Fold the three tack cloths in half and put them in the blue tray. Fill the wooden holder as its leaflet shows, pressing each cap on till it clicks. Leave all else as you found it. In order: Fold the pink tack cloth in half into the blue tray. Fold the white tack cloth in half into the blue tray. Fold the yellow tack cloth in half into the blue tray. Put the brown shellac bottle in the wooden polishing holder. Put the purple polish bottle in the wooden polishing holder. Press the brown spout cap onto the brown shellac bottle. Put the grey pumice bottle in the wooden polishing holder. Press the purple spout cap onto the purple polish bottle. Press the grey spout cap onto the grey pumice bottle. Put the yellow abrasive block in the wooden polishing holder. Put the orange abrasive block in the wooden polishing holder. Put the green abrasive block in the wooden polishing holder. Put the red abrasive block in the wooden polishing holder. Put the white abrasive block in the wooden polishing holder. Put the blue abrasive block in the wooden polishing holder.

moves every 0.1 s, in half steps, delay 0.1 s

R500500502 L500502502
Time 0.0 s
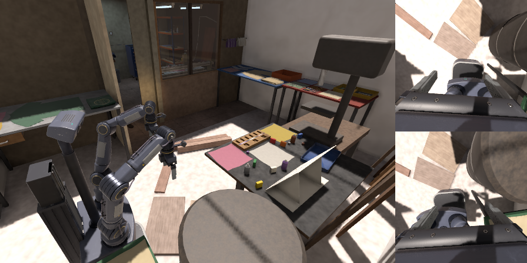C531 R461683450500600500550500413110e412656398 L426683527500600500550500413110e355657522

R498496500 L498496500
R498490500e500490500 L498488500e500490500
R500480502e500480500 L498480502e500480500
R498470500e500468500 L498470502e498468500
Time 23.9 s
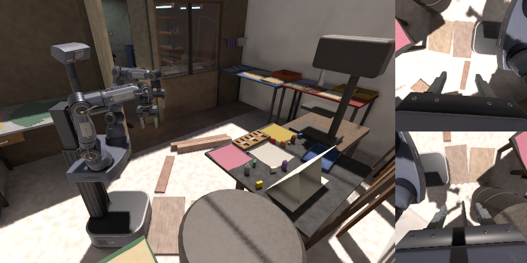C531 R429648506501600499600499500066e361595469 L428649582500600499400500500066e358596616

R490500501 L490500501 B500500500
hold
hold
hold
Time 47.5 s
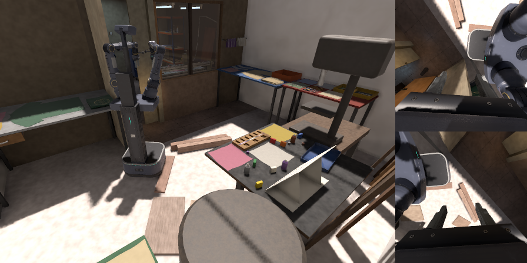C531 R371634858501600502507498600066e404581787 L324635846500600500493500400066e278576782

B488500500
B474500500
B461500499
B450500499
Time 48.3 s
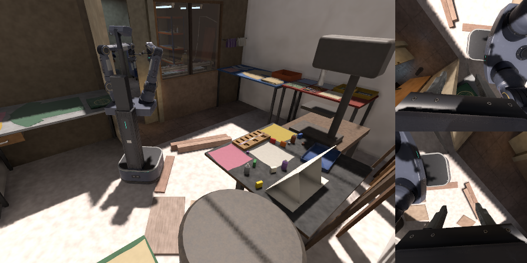C531 R369634823501600501507499600066e401581751 L321635811500600500492500400066e275576747

B442500499
B448501499
B458500499
B472500500
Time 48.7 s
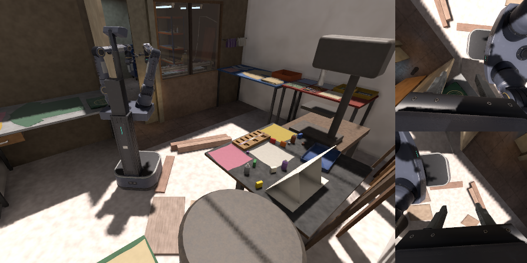C531 R367634803501600502508498600066e400581734 L320635790500600500492500400066e274576729

B485500500
hold
hold
hold
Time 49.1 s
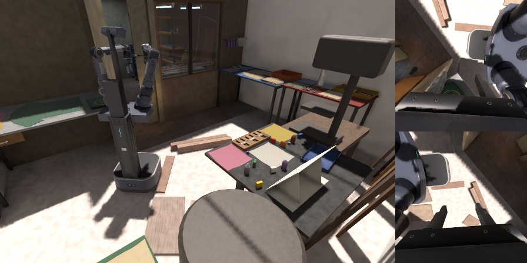C531 R367634797501600502508498600066e399581726 L319635785500600500492500400066e273576721

hold
hold
hold
hold
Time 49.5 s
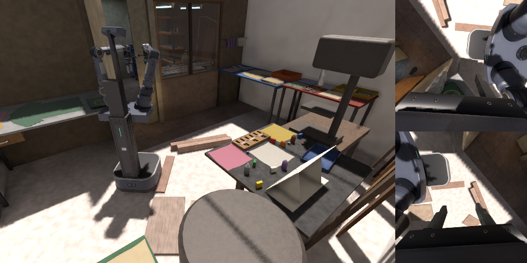C531 R367634798501600502508498600066e399581726 L319635785500600500492500400066e273576722

hold
B500500502
B500501507
B500503514
B499505521
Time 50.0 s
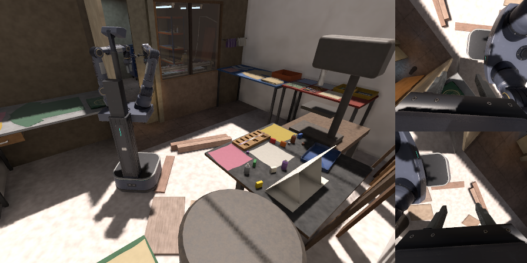C531 R366634798501600502506498600066e399581726 L318635785500600500493500400066e273576721

B499506529
B498508536
B498509542
B498510549
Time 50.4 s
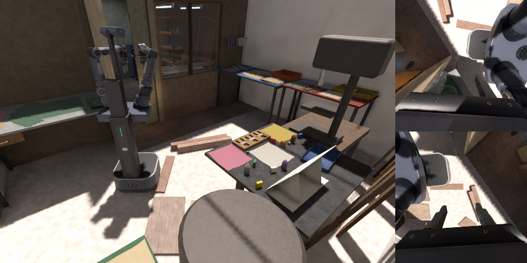C531 R354634801501600502497498600066e394581732 L308635784500600500502500400066e269576717

B498511554
B497513559
B497514565
B497514570
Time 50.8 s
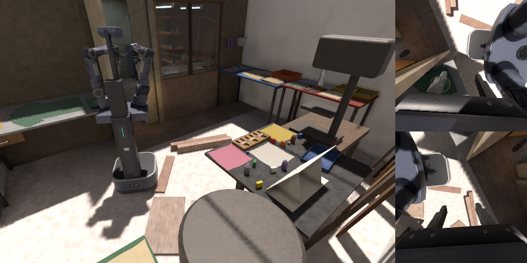C531 R328634804500600502479498598066e379581744 L286635778500600500521500402066e260576704

B497515575
B496516578
B496517582
B496518583
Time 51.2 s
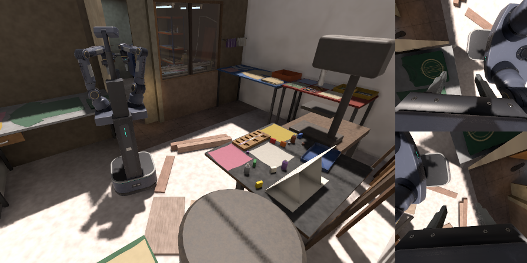C531 R302634802500600502460499592066e366581752 L266635768500600500540500408066e255576692

B496518584
B496518588
B495518588
B495518586
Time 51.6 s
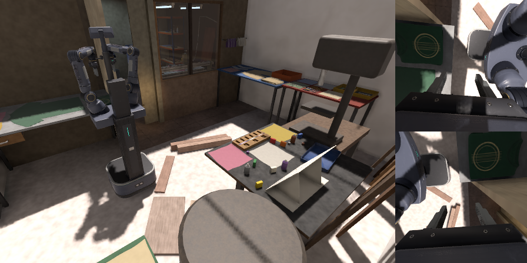C531 R265634789500600502436499577066e338581760 L240635747500600500564500423066e251576669

B496518586
B496518588
B496518586
B496517582
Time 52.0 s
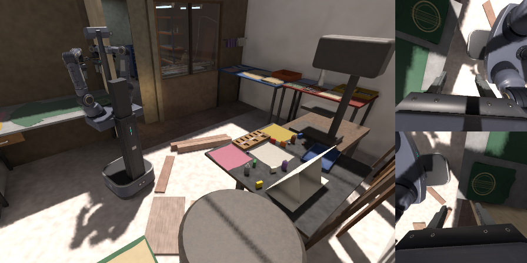C531 R237634770499600502419499558066e315581760 L223635723500600500581500441066e253576650

B496517579
B496516577
B497515573
B497514567
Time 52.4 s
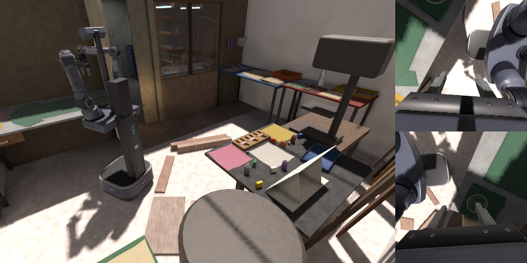C531 R218634750499600501409498541066e299581756 L214635701500600500591500459066e257576637

B497513562
B497512557
B498510551
B498509545
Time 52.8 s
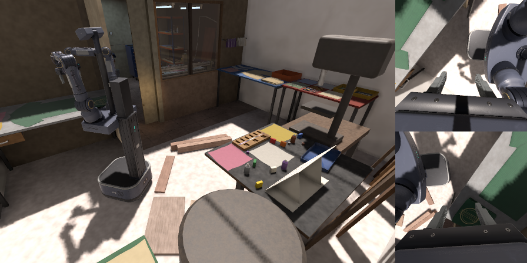C531 R205634727499600501403498523066e281581748 L210635678500600500597500477066e266576623

B499508540
B499507532
B499506525
B499504517
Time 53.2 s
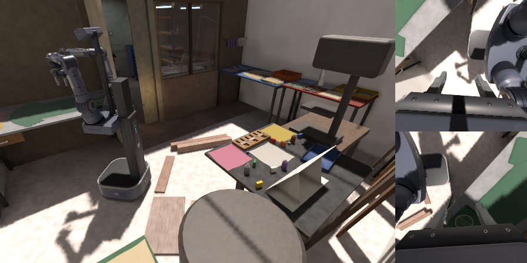C531 R199634715499600501401498513066e273581743 L209635667500600500599500487066e270576617

B500502510
hold
hold
hold
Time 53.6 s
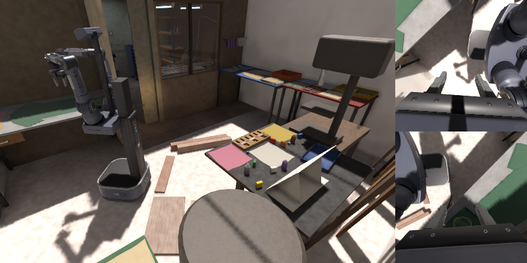C531 R198634713499600501401498511066e271581742 L209635665500600500599500489066e271576616

hold
hold
R524504526 L508504462
R547510553 L515508427
R560510564 L520508409
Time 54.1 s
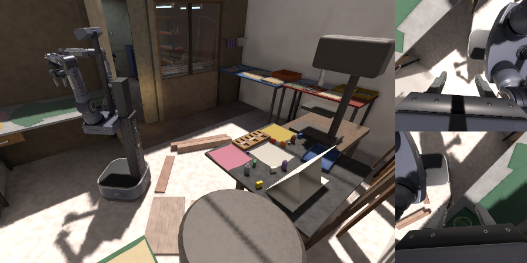C531 R201635716499600501401498511066e277581744 L210636660500600500599500489066e272577609

R558510566 L518508407
R556510566498500498500 L516510409
R556512568 L516510409
R556510566 L518510411
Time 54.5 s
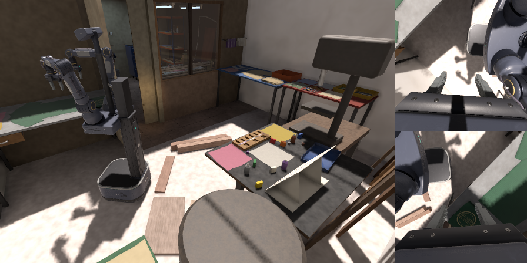C531 R212637729499600500401499511066e288581747 L213638643500600501599500489066e273581592

R558510568 L518510407e496552398
R556510564 L518508411e500556408
R560512562500500498500 L519510413e505560412
R569512544 L537510420e515566417
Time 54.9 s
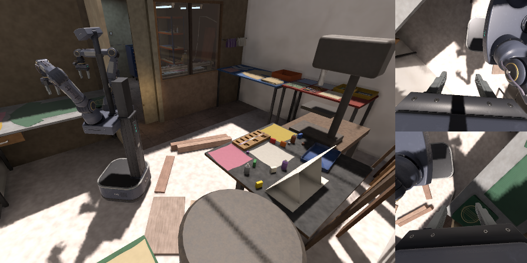C531 R224640744499600500401499511066e305583747 L217640622500600501599500489066e273594566

R582510527 L557510425e523576417
R591510518 L569510426e544572433
R593510516 L571512428e573556456
R591512518 L568512430e594542478
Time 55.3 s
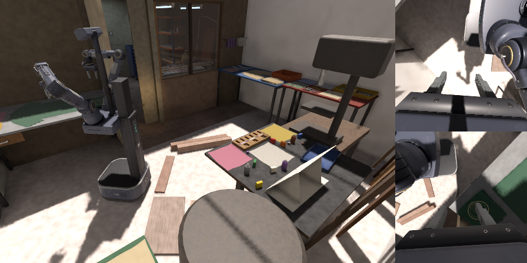C531 R239642750500600500401500511066e317587746 L226643608499600501599501489066e278607553

R589512518 L568510432e605538492
R589510518 L568510432e610536507
R583510517 L564510436e607532517
R553506511 L541506458e567518516
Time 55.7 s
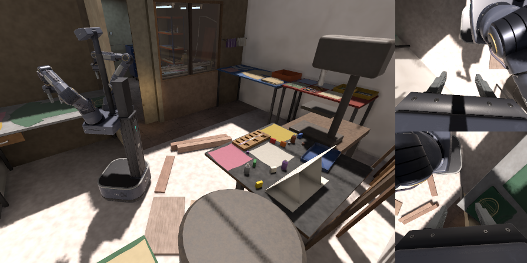C531 R258645753500600500401500511066e335596742 L240645593499600501599501489066e299616551

L515502485
hold
hold
R498500500
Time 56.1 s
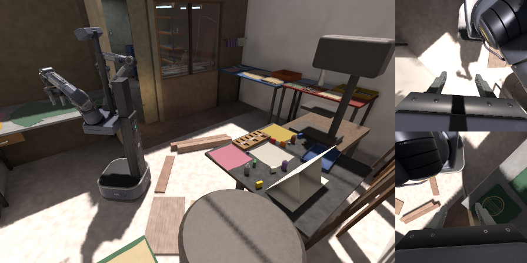C531 R265646754500600500401500511066e340599740 L246646588500600500599501488066e308618553

hold
hold
L498500502
hold
L498500502
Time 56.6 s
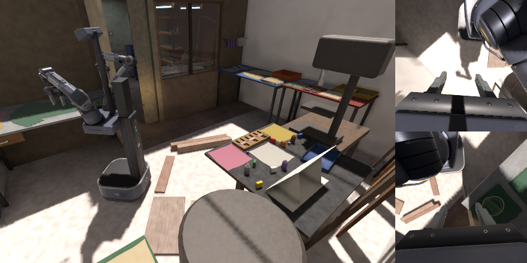C531 R265646754500600500401500511066e340599740 L245646588500600500599500489066e308618553

hold
hold
B499497500
B496489500
B492476501
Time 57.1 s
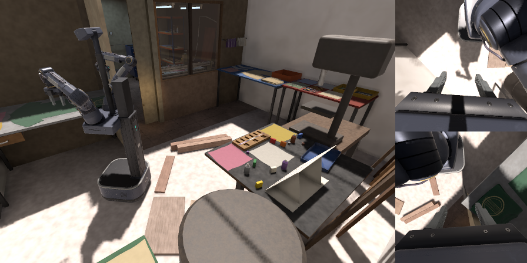C531 R265646755500600500401500511066e341599742 L246646589500600501599500489066e308618554

B488464501
B485453501
B482446501
B480440501
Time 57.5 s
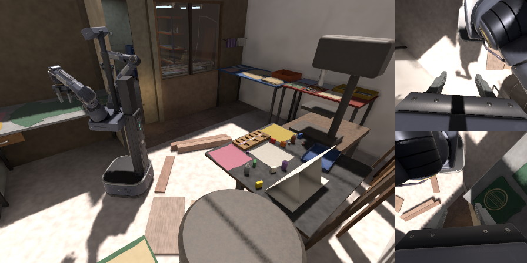C531 R272646770500600500401500511066e346599754 L253646604500600500599500489066e314618566

B479439501
B480439501
B481443501
B483448501
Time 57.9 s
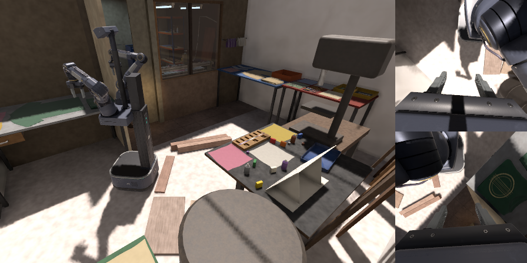C531 R283646795500600500401500511066e357599778 L264646629500600500599500489066e326618590

B486457501
L498500498 B490469501
B493480500
hold
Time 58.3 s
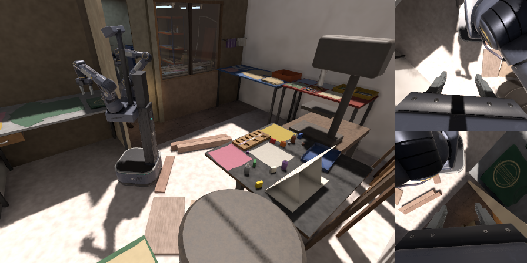C531 R290646811500600499401500510066e365599796 L272646645500600500599500489066e334618608

hold
hold
hold
hold
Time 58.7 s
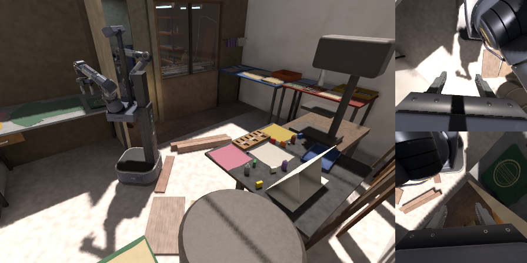C531 R290646811500600500401500510066e366599798 L272646645500600500599500489066e335618610

hold
hold
R500500500
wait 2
B500499500
B500492500
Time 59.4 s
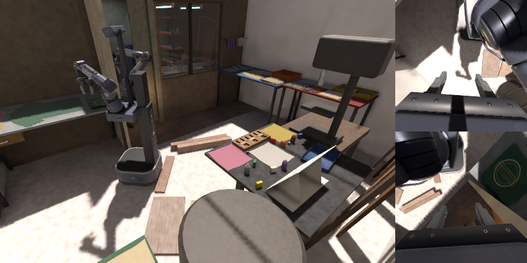C531 R290646811500600500401500510066e366599798 L272646645500600500599500489066e335618610

B499486500
B499486500
hold
B500498500
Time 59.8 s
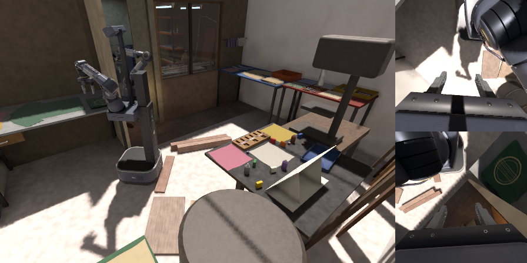C531 R291646817500600500401500510066e367599803 L273646651500600500599500489066e335618615

B500499500
B500498500
B500496501
B500495501
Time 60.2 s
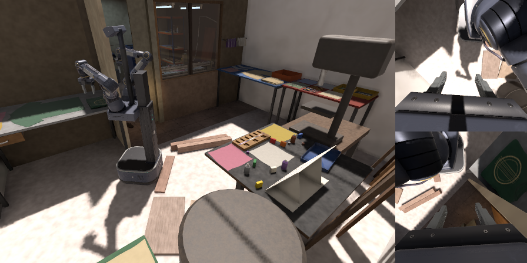C531 R291646816500600500401500510066e367599803 L273646650500600500599500489066e336618616

B500494500
B500494500
B500493500
B499492500
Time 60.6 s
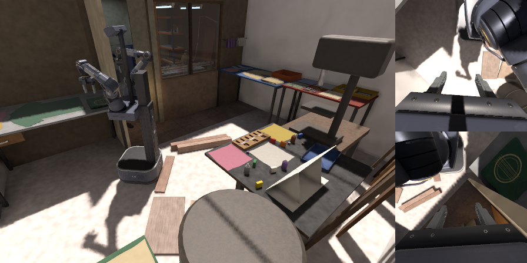C531 R291646819500600500401500510066e367599806 L273646653500600500599500490066e336618618

B499492500
B500491500
B500490500
B500489500
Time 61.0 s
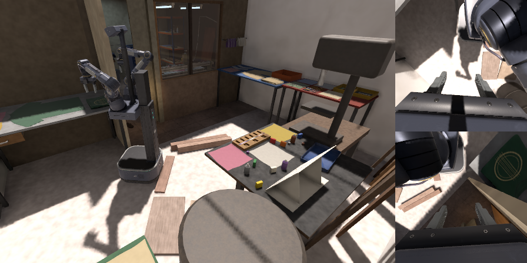C531 R292646822500600500401500510066e368599810 L274646656500600500599500489066e337618622

B499490501
B499490501
B499489500
B500488500
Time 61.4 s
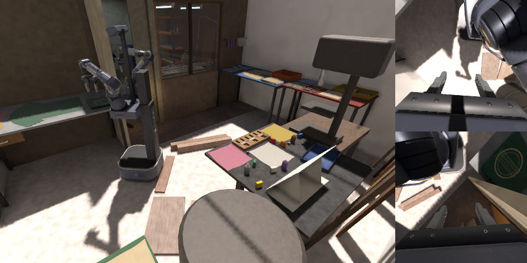C531 R292646826500600500401500510066e368599813 L275646660500600500599500490066e337618625

B500488500
B500489500
B499489500
B499489500
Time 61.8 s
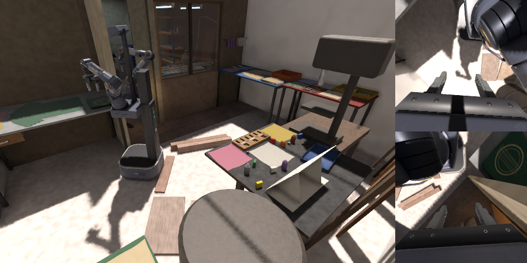C531 R293646832500600500401500510066e369599819 L275646666500600500599500490066e338618631

B499490500
B500490500
B500490501
B500491501
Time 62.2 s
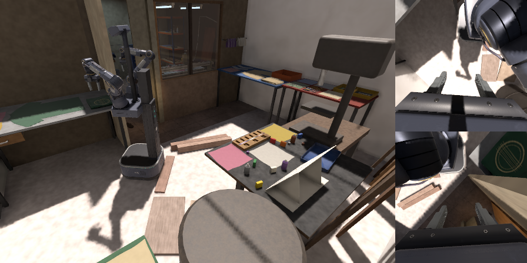C531 R294646835500600500401500510066e369599822 L276646669500600500599500490066e339618634

B499492500
B499492500
B500493500
B500494500
